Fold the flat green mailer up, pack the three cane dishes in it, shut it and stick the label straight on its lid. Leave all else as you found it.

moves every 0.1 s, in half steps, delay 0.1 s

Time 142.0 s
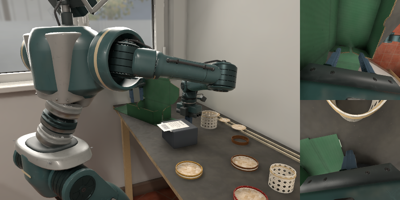C517 R543617498500600500569500427000e556539429 L480599568507600495425502434056e404557555

R498504508
R495502511
R492502515
R493502513
R493502511
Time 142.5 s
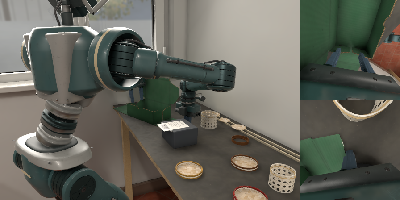C517 R542617500500600500569500427000e556539431 L480599568507600495425501434056e404557555

R493500511
R494494509
R494486509
R493478511
R491472512
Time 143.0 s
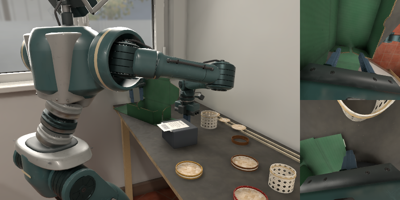C517 R541615501501600499568499427000e556538432 L480599568506600495425501434056e404557555

R488468514
R488468514
R486472515
R486478517503500503500
R483480520516500504500e505490489
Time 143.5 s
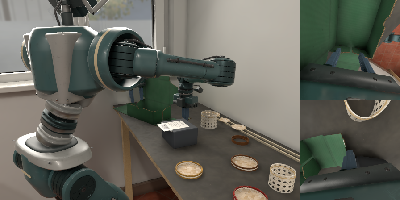C517 R539607503500600500569500427000e556536433 L480599568507600495425501434056e404557555

R480482522529500507500e508496467
R484486525535502510500e508500457
R488494526535504510500e506506458
R496502532535504510500e503514464
R504506534533504510500e500520467 L494528499
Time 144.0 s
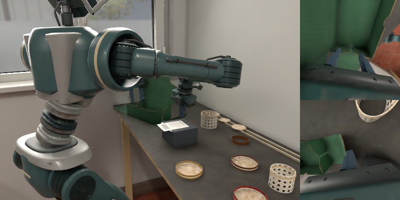C517 R536604509494595529566526430000e558536423 L480599568507600495425501434056e404557555

R505510532533506508500
R498516526533506508500
R493524519527506507500
R490526514519504507500
R486504517511500505500
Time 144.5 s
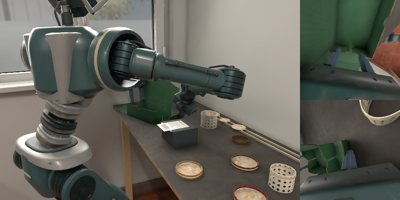C517 R536608514490584554560548436000e557542415 L480599568506600495425501434057e404557555

R481484518505500503513
R478472521505500505500
R481472518503498505525
R481476520503498503500
R478480523501500502520
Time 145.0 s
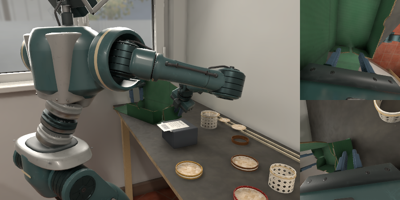C517 R531601519487581558558553439025e557542417 L480599568506600495425501434056e404557555

R475484525501500502500
R477490525
R486496515
R494502507
hold
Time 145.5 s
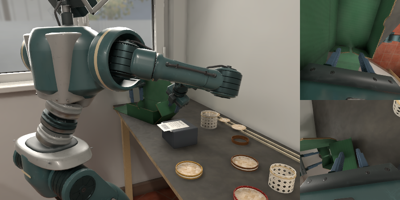C517 R527598524486580559558554439037e557542422 L480599568506600495425501434056e404557555

R500504502
R497504503
R486500517500500502500
R472498530e496500534
R466500537
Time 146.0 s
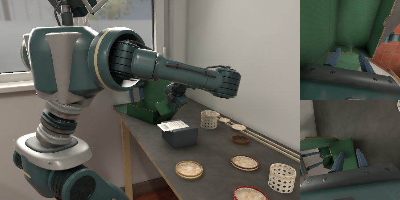C517 R524598527486580559557555439037e556542425 L480599568506600495425501434056e404557555

R466506537500498500500
R469512536500500500500
R472516530497502495500
R481520518492504484500
R490524506486506472495
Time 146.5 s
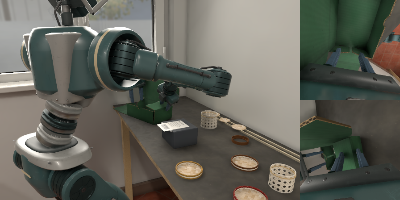C517 R516600535491581558559551437037e553545437 L480599568506600495425501434056e404557555

R496524499483506467500
R499522498484506465500
R500526500484506465500e477496554
R500530500484504465500e475494554
R500534498484504465500
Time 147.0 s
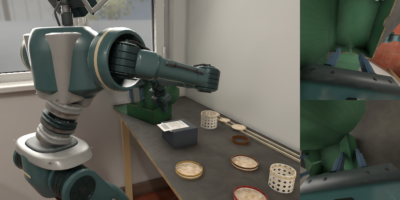C517 R515605534521587545568521429033e547544451 L480599568506600495425501434056e404557555

R503536497483504467494
R508532494487502476500
R513524491491500486494
R513518491
R508512494495500497494
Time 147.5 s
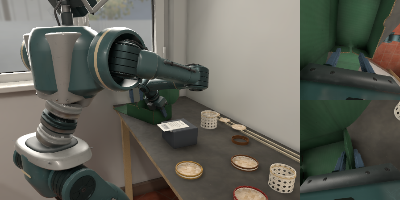C517 R516611533538585538569501428024e542546458 L480599568506600495425501434056e404557555

hold
R507506498498502501494
R507506498498502501500
R504506499498500500495
hold
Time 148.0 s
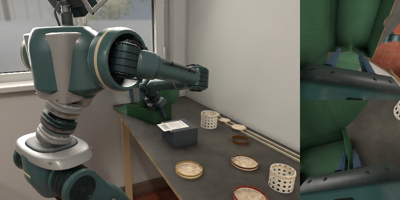C517 R516611533538585537569500427012e542546458 L480599568506600495425501434056e404557555

R504504499498500500496
hold
hold
R502504500498502501497
R502504500500502500497
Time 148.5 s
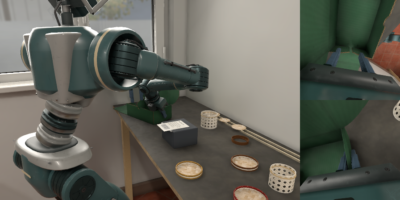C517 R516612532538585536569500427009e542546458 L480599568506600495425501434056e404557555

R502502500500500500497
hold
R501502502
hold
hold
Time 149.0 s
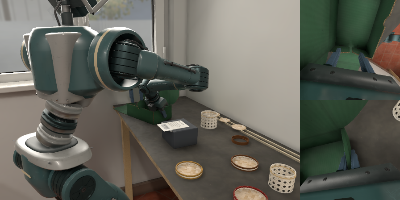C517 R516612532538585536569500428008e542546458 L480599568506600495425501434056e404557555

hold
R501512502
R502522500
R502532500
R504540501
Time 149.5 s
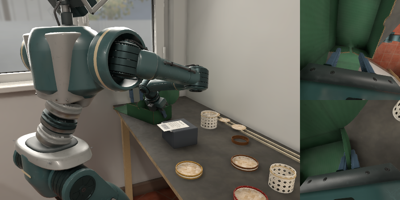C517 R517612532539585537569500427009e542546458 L480599568506600495425502434056e404557555

R504550499e494516501
R502554499
R502550499
hold
hold
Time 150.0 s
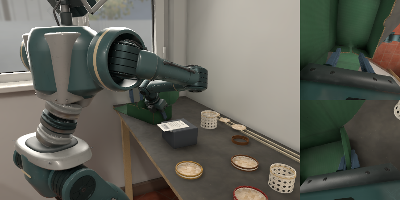C517 R517614533539584537569500427009e542547458 L480599568506600495425501434056e404557555

hold
R502544499498500501508
hold
hold
hold
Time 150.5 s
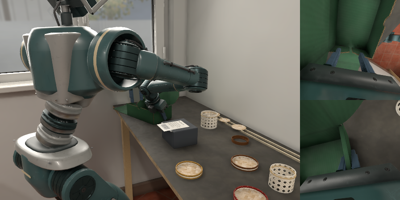C517 R516615532537586535569500428009e542547458 L480599568506600495425501434056e404557555

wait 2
R504528501503502497510 L495508497
R504518501503500497509 L493486496500496502495
R502510500503500497500 L485474494500486502500
R502498500 L480466491500476502500
R502486500 L476476490500470502495
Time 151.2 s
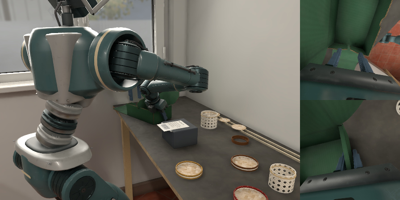C517 R516614532537586535569500427018e542547458 L477593566505600495432500427051e402557556

R500476500503500497495 L474486490500466502500e472492506
R500480500 L473490491500464502495e467484508
R500494500502500499496 L475492492500464502500e469482509
L477496494500464502495
R500502500500500500497 L480496499500464502500
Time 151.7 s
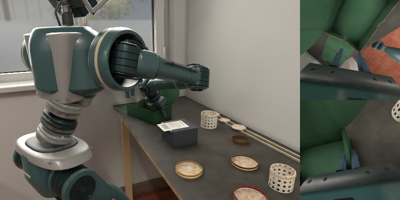C517 R516611532538585536569500427009e543545457 L470590564505600496460499408036e394554557

R503502495 L483500504500466502495
R507502487500502500500 L484502506501466502500
R514502477 L487504509501466502495
R518502467500502500500e519494474 L489504512500464502500e489492503
R524502459e523492466 L487504513500464502495e486484507
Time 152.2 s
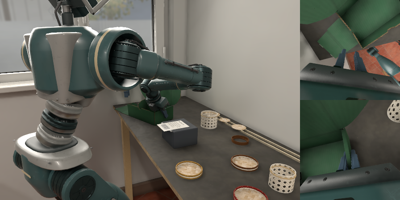C517 R519610527539585536568500427009e546545453 L465591566504600498493498400026e390554557

R527504455500504500500e524494461 L487504513501466502500e487490503
R528504453 L489506512501466502495e492498500
R527504455500502500500 L489506512500466502500
R528504453500504500500 L489506512500464502495
R525504455 L491508512500464502500
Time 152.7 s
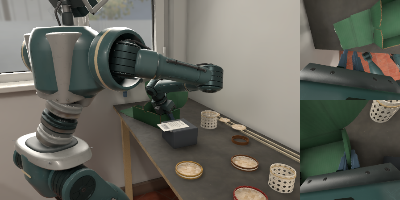C517 R526610514539585535566500425009e552543441 L462592570502600499527499404011e388553557

R524504461498502500500 L495514513501466502497
R520504468498502500500 L502520517501466502500
R514504477500502500500 L514534518500468500497
R508504485 L522546520500472500500
R504504493 L526552521501474502500
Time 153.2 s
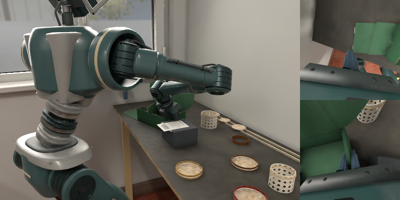C517 R531610507540585534565500424009e555542433 L464599574501600500556499417000e391556556

L526548521501476502500
L518530512500486500500
L505510503500496500500
hold
hold
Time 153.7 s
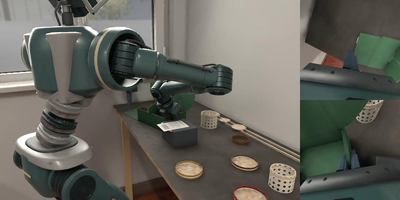C517 R531610506540585534565500424009e555542433 L468606577500600500565500424000e396558555

hold
hold
L500500498
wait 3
R500506500 L500526500
R500510500 L501550502
